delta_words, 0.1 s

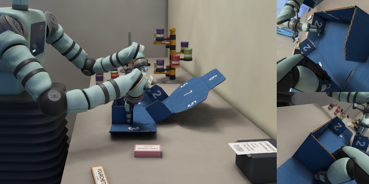R -43 444 1315, -11 99 1, 3 0 100, 0, tips 13 36 104, 18 45 105, 8 46 105. L 39 397 1562, 39 92 -1, 3 0 100, 0, tips 12 -35 104, 18 -44 105, 5 -44 104. Base. Camera 464, 0 25 97, 100 2 0

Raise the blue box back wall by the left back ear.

R down 3 near 1 tipaway 0t505533479i497478487m496487492 L left 3 down 5 tipaway 0 open 1t506468481i497523487m499509495 B500500500
